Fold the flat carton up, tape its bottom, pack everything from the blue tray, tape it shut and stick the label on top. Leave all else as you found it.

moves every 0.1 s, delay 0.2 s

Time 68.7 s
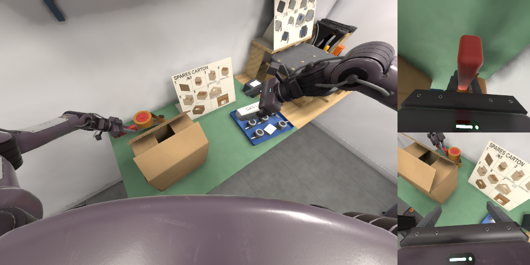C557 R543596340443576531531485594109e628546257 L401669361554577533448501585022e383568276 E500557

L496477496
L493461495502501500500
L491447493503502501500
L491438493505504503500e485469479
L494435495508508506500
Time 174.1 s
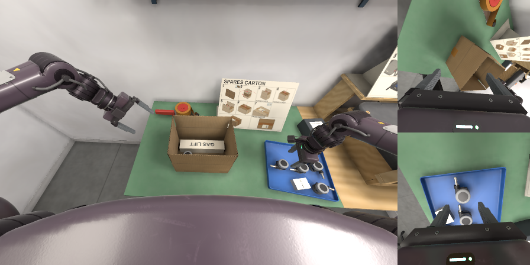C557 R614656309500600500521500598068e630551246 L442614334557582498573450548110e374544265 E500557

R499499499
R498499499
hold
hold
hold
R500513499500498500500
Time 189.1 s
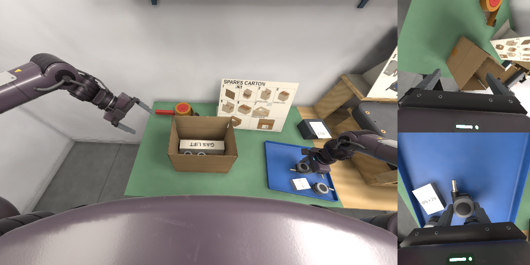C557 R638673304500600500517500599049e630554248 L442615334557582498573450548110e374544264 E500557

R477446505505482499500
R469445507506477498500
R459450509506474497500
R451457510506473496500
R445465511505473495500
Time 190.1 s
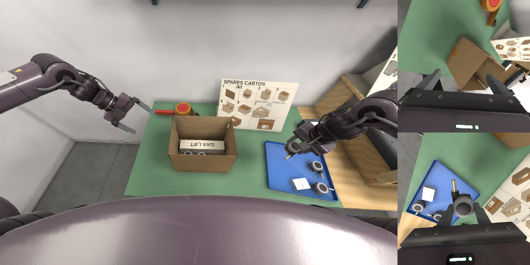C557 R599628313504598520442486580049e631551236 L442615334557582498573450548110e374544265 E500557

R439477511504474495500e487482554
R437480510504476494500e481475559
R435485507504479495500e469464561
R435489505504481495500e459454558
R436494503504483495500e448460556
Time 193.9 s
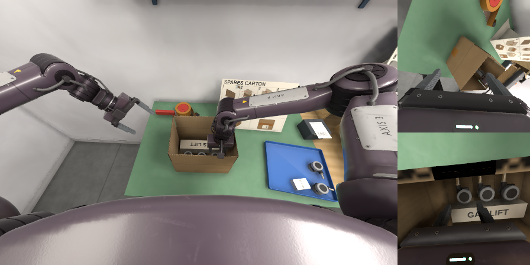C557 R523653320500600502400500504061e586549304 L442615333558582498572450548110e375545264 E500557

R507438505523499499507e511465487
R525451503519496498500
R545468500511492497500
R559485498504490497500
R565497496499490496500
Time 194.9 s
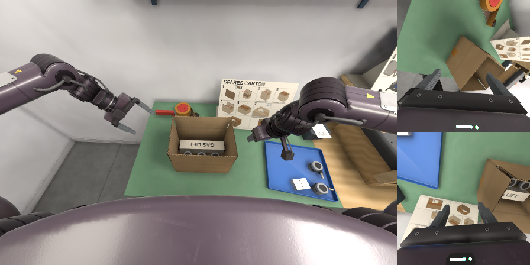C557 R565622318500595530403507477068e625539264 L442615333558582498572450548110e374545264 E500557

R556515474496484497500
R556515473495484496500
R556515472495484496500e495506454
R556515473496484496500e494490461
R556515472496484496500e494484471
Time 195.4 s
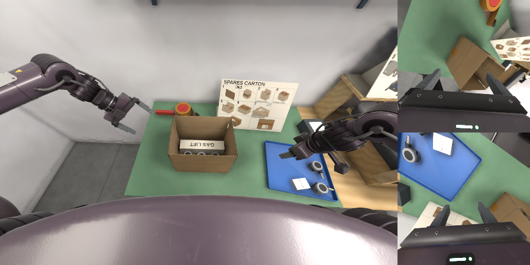C557 R596629305498597522414510449068e630556227 L442615334557582498572450548110e374545265 E500557

R555514473496483496500e495486481
R555516474495483496500e495493488
R554521474495483497500e499496495
R551527474494482498500e502496503
R545531476493481498500e505497513
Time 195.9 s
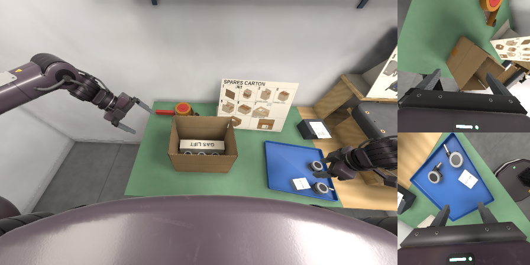C557 R628638291499599513435509424068e627551211 L442615334557582498572450548110e374545265 E500557

R539533480494482498500
R530528485495486498500
R519520489496490499500e504495520
R508510494498495499500e503494512
Re501497504
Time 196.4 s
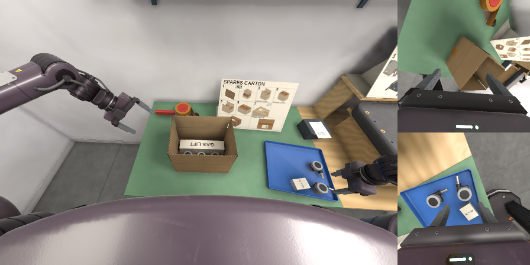C557 R650655280499600501462501408068e628549217 L442615334557582498573450548110e374545265 E500557

hold
R499499499500500500500
hold
R499499499
R499501499
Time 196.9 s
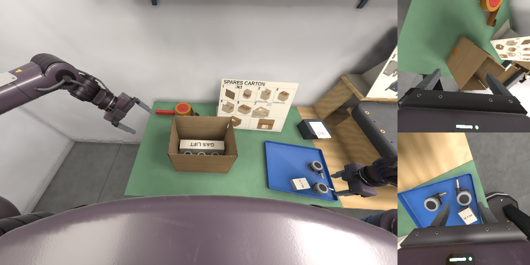C557 R651657279499600500464500407068e629548220 L442615334557582498573450548110e374545265 E500557

R497512499500499499500
R494524499500498499500
R495529500500498500500
R497528500
R498525499
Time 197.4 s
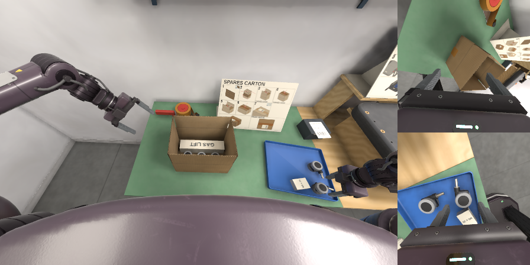C557 R649665279500600500466500406068e630548223 L442615334557582498573450548110e374545265 E500557

R499521499
R499512499
hold
hold
R500498499501500499460
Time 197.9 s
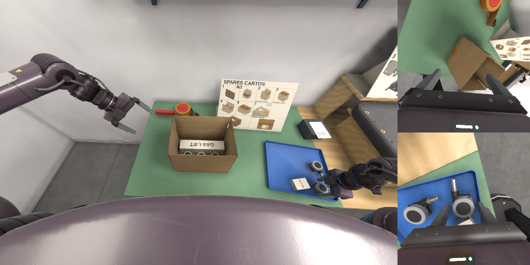C557 R649676279500600499467499406068e631551231 L442615334557582498573450548110e374545265 E500557

R500499499500500499460
R499499499500500500460
R499499500
hold
hold
hold
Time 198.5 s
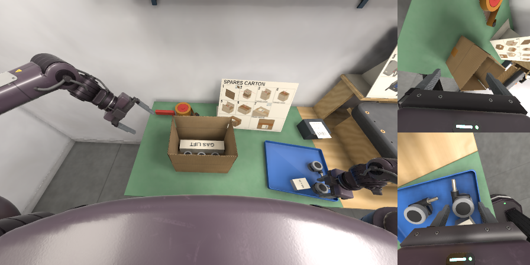C557 R649676279500600500466500406068e631551231 L442615334557582498573450548110e374545265 E500557

R499499499500500500460
R499499499500500500460
R499499499500500500490
R500499499500500500490
R500499499500500500490
hold
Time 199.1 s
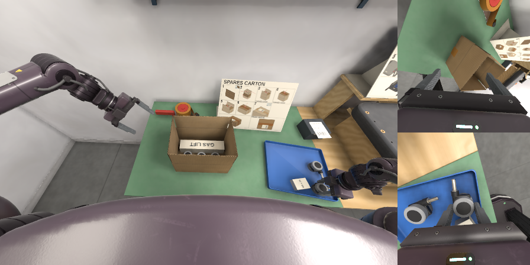C557 R649676279500600500466500406049e631551231 L442615334557582498573450548110e374545265 E500557

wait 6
R498499500
hold
hold
R499499499
hold
R499497499
R499486499
R498472500500501500500
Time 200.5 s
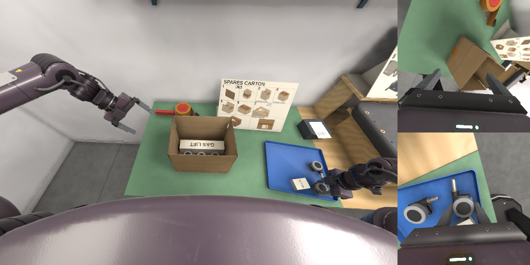C557 R649676279500600500466500406049e631551231 L442615334557582498573450548110e374545265 E500557

R493462503502507500500
R486456507503515501500e496496472
R480453513504524501500e494500475
R473453518505531502500e495501479 Le501499502
R467456521505533503500
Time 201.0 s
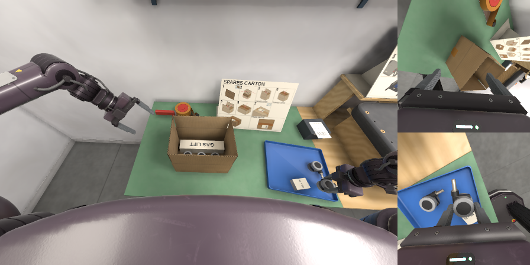C557 R646660281500600503456502410049e629548220 L442615334557582498573450548110e374545265 E500557

R462460525505533504500
R456468527504534505500
R451474530503534506500
R450478532503533506500
R451480532504533507500
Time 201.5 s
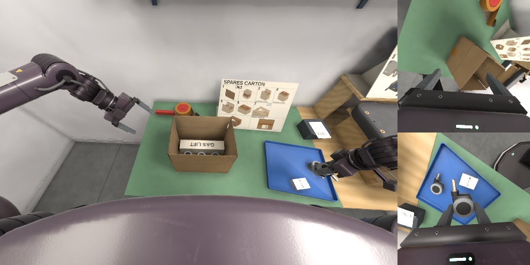C557 R627638294498599512412504454049e628549214 L442615334557582498573450548110e374545265 E500557

R451481530504533507500
R452481530504533507500
R452481530503534507500
R452481530503534507500
R452481531504533507500
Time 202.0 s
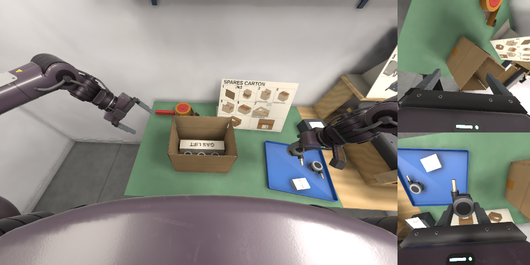C557 R600626312497598521401493515049e631550230 L442615334557582498573450548110e374545265 E500557

R451481531504533507500e490494558 Le502500502
R448481529503532507500e483488563
R446482526503529507500e476481562
R442487520503525507500e468472559
R440490515503522506500e460463555
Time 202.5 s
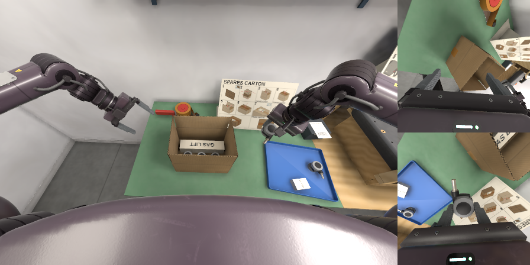C557 R572616329499596528431479569049e627547260 L442615334557582498573450548110e374545265 E500557

R439494508503518505500e453459549
R438497503502515505500e447459542
R438498502502514505500e443468537
R438499502502513505500e442484534
R437499501502512506500e441492529
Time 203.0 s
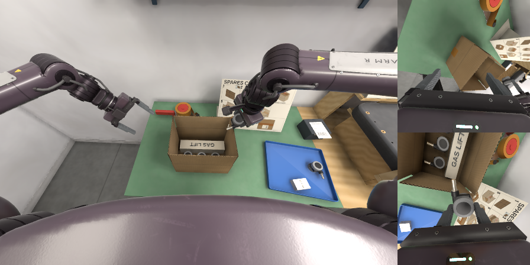C557 R539612336501594533465470589049e604527288 L442615333557582498573450548110e375545264 E500557

R437499501502513506500e437489522
R438500501502513505500e436494517
R441503501501512505500e440505514
R452521498495510504500
R467540497488507503500
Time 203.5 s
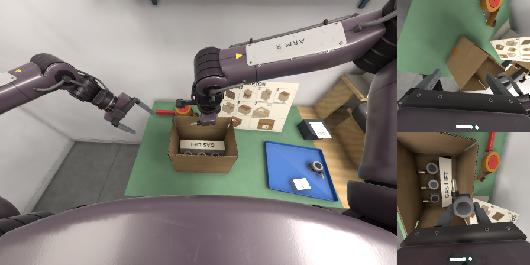C557 R504612338502593536491465593049e571520302 L442615333558582498572450548110e375545264 E500557

R484555496483503502500
R497561495481501502500
R502560494483500502500e487540506
R503554495488500501500e487537503
R501542496494500500500e488533502
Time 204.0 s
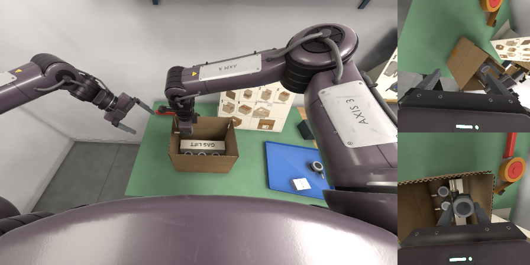C557 R488636337501599512504488599049e553537309 L443615333558582498572450548110e375545264 E500557

R501531497
R501523499
R502519499500500501512
R502510499
hold
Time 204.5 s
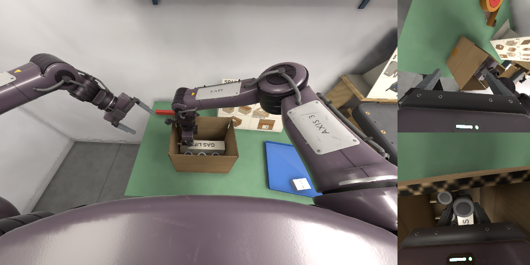C557 R488658336501600500504500600049e548553310 L442615333558582498572450547110e375545264 E500557

hold
R501499499
hold
hold
hold
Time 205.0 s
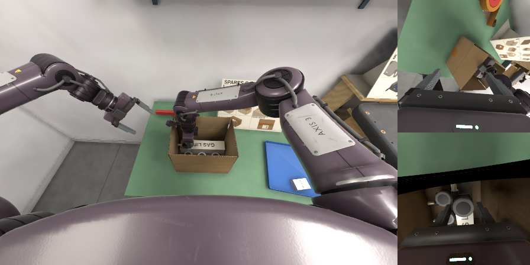C557 R488661336500600500504500600061e548554310 L442615333558582498572450548110e375545264 E500557

hold
hold
R502499498
R503499498
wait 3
R501485499
R502469499501500499500
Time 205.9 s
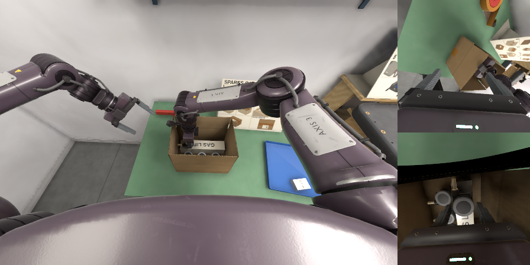C557 R488661336500600500504500600061e548554310 L442615333558582498572450548110e375545264 E500557

R502453500506500499500
R502442501511500499500e513463499
R504435504519500499500e513454495
R509437505524499499507
R529453502519497499500
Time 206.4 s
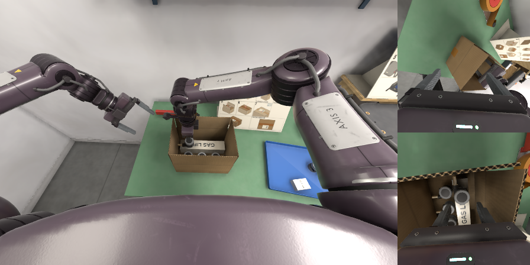C557 R489642336501600509504491600061e553543310 L442615333558582498572450548110e375545264 E500557

R550472500510495498500
R564488499503493497500e556488487
R568497498499493497500e559493482
R567500496498493497500e559498477
R565500495498493497500e558502472
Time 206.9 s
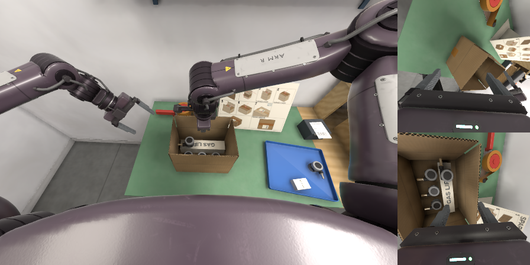C557 R508620338501593536496464593068e575526304 L443615334558582498572450548110e375545265 E500557

R565500495498493497500e556505466
R566500495498492497500e553508460
R566501494497491497500e549511456
R566503493497490497500
R565507490497488497500e540528451
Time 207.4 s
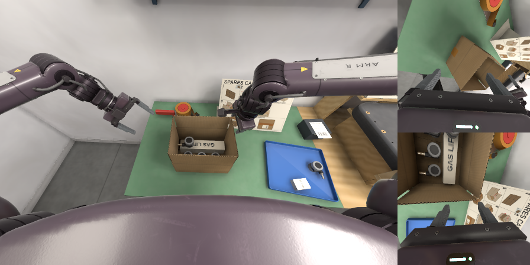C557 R545620336501594533480468593068e607527286 L442615333558582498572450548110e375545264 E500557

R564510487497486496500
R563512484496483496500
R562514481496480496500
R561515481496479495500
R561515480496479495500
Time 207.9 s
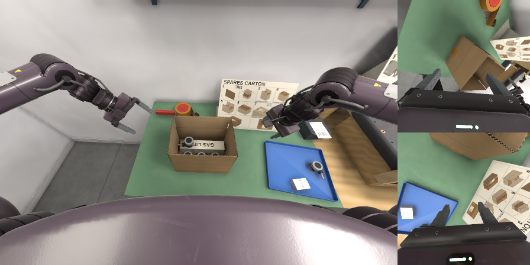C557 R580625330499596527456476586068e627541257 L442615334558582498572450548110e374545264 E500557

R561515481495479495500
R561515481495479495500
R561515481496479495500
R561516481496479495500
R559521481495478496500
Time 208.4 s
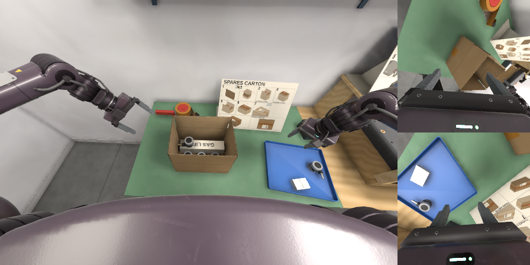C557 R614633320498598518424487563068e631553237 L442615334557582498572450548110e374545265 E500557

R556526482494477497500
R551531483493476497500
R544533486494477497500
R533528489495481498500
R521521492496487498500
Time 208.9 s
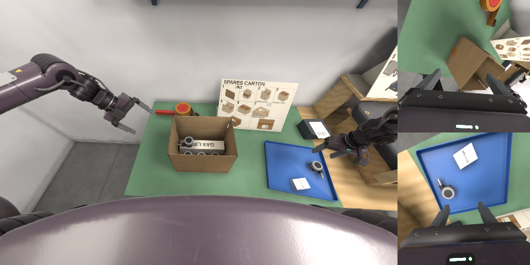C557 R646647310498600506404497526068e631552238 L442615334557582498573450548110e374545265 E500557

R509510495498493499500
R502502498e498504504
Re499503501 Le501499502
hold
hold
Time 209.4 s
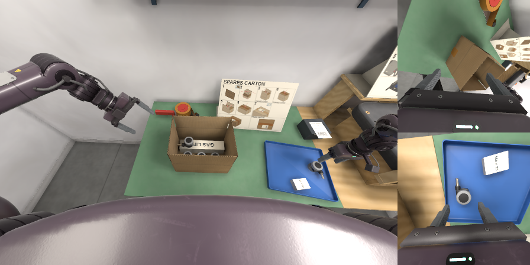C557 R657656307499600500400499505068e630551247 L442614334557582498573450548110e374545264 E500557

hold
hold
R497499499
R496499499
hold
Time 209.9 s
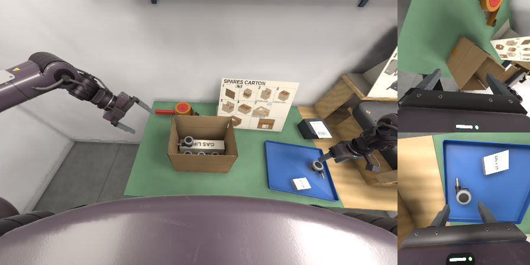C557 R657656307499600500400499505068e630551247 L442614334557582498573450548110e374544265 E500557

hold
R500512500500501499500
R501525500
R500529500e497510515 Le501500503
R500527500501501500500e496514512
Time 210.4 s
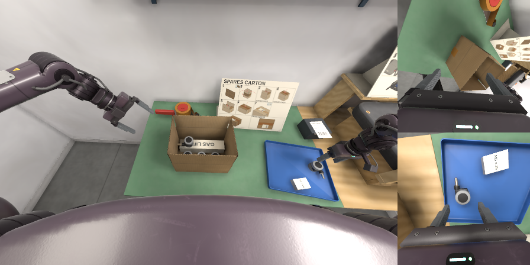C557 R657658307500600500400500506068e630551248 L442614334557582498573450548110e374544265 E500557

R500525498
R499521498
R499511499
R500502499
hold
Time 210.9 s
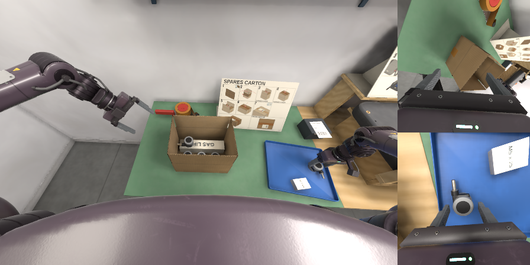C557 R657674307500600500400500507068e628557255 L442614334557582498573450547110e374543265 E500557

R499499499500500500460
R499499499500500500460
R499499499500500500460
hold
R499498499500500499460
R499498499500500499460
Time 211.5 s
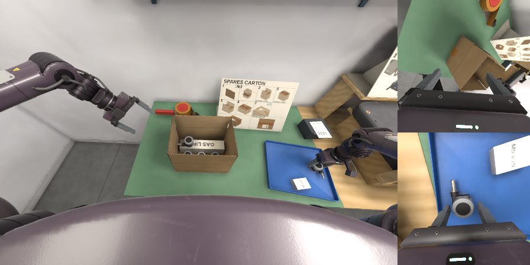C557 R657675307500600500400500507057e628557256 L442614334557582498573450548110e374543265 E500557

R499499499500500500490
R499499499500500500490
R499498499500500500490
hold
hold
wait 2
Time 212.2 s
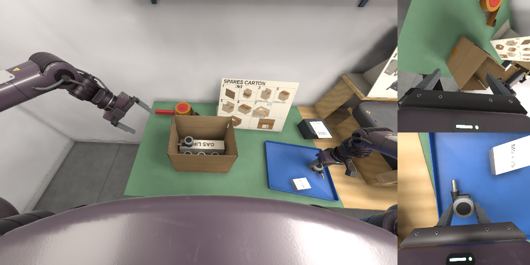C557 R657675307500600500400500507049e628557255 L442614334557582498573450548110e374543265 E500557

hold
hold
R500499499
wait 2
R499498499
hold
R499496499
R499485499
R498473500501501500500
R493462502502504500500
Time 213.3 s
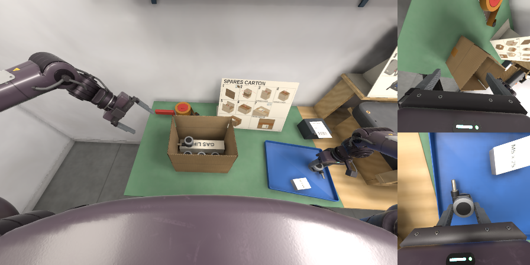C557 R657674307500600500400500507049e628557255 L442614334557582498573450548110e374543264 E500557

R486455503503508501500
R476451506504513501500
R468449509505518501500
R460453512505520502500
R454459513505520502500
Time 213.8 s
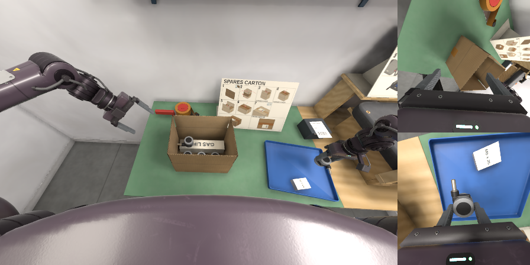C557 R651653309500600505402499519049e631552241 L442614334557582498573450548110e374543265 E500557

R448468515505520503500
R444475516505519504500
R442478517504518504500
R442479516504519504500
R442479516504519504500
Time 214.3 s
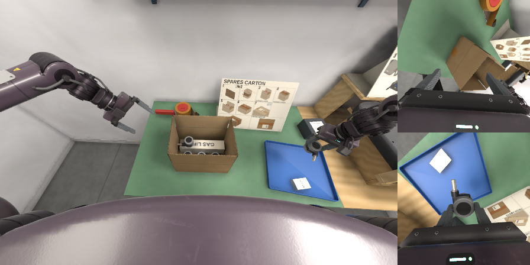C557 R625633317500599515416491554049e631551234 L442614334557582498573450548110e374543265 E500557

R443479516504519504500
R443479516504519505500e496492533
R442479516505519505500e493488538 Le502502502
R443480516505519504500
R443480515504519504500
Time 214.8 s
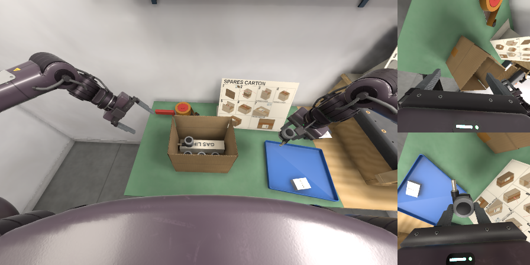C557 R593622327499597523442481579049e630549247 L442615334557582498573450548110e374543265 E500557

R440483512503517504500e478476551
R439487510503515504500e470464550
R439490508504514504500e462459547
R440494505503513504500e456467545
R439497502503511504500e452472541
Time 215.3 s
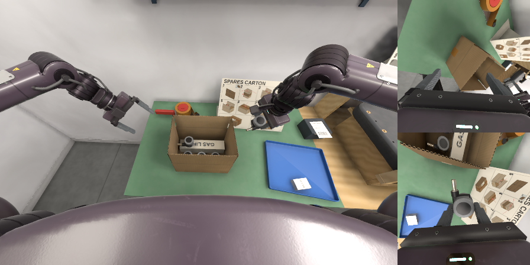C557 R561612335501595530472471592049e620536273 L442614334557582498573450548110e374543264 E500557

R438498502503510504500e447478538
R438499502502510504500e444487535
R441504501501510504500e445498531
R454523499495507503500e454512527
R469543497488505503500e466525523
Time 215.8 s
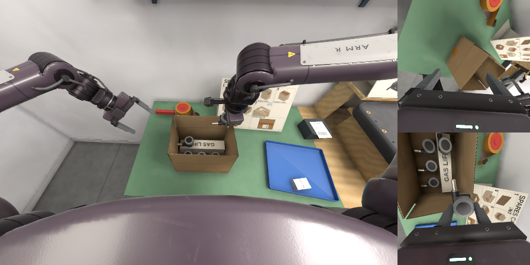C557 R526611337502594535495465594049e592522295 L442614333557582498573450548110e375544264 E500557

R486555495483503502500e478534518
R499560494481501502500e484538514
R503559494483500502500e487540511
R502553495488499501500e489538508
R501542496494500500500
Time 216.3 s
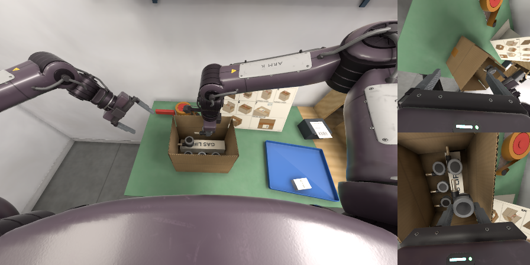C557 R511635336501599511505489599049e575535306 L442614333558582498572450548110e375543264 E500557

R501530498
R501522499
R502518499501500501512
R501510499
R502503499500500500500
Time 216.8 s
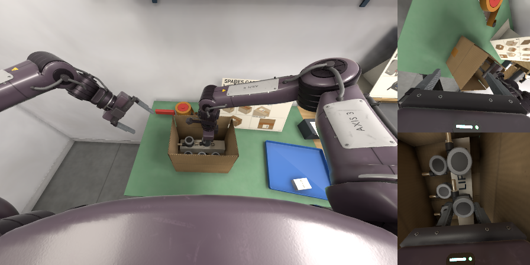C557 R511656335501600499504501600049e570550309 L442614333558582498572450547110e375543264 E500557

R501499499
hold
hold
hold
hold
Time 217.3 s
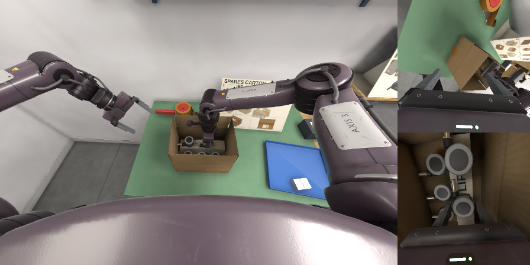C557 R511659335500600499504501600061e570552309 L442614333558582498572450548110e375543264 E500557

hold
R502500499
R503500499
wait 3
R501486499
R500470499501499500500
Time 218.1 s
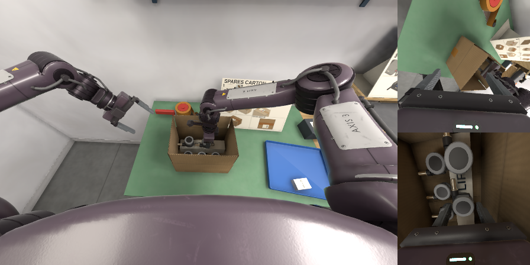C557 R512659335500600499504501600061e570552309 L442614333558582498572450548110e375543264 E500557

R500455501505499500500
R501445501510500500500e514465494
R502438503518500500500
R506439504523501499523
R525452503519504500500
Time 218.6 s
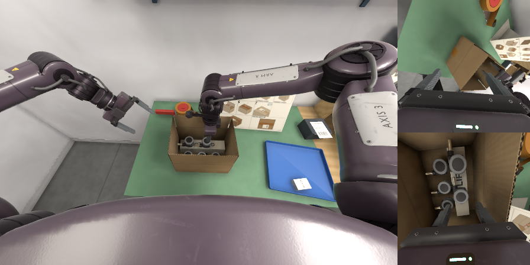C557 R512638336500599511504489599061e575541307 L442614333558582498572450548110e375544264 E500557

R545468501512506501500
R559485499505508502500e551494472
R564496497500509503500e554502466
R564500495497509504500e551509462
R563502493497510504500e547513458
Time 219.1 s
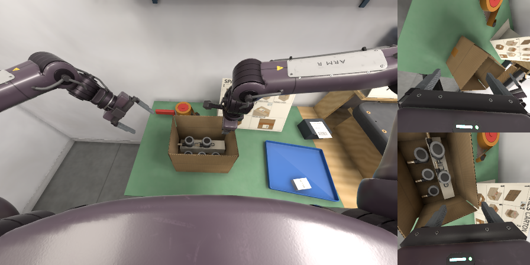C557 R532619337502593536514465592084e595529296 L442614333558582498572450548110e375544264 E500557

R562504490497512503500e543515455
R561508484497514503500e537519453
R558512476496516504500e531521451
R554516470496518504500e525524451
R552519466495520504500e520525449
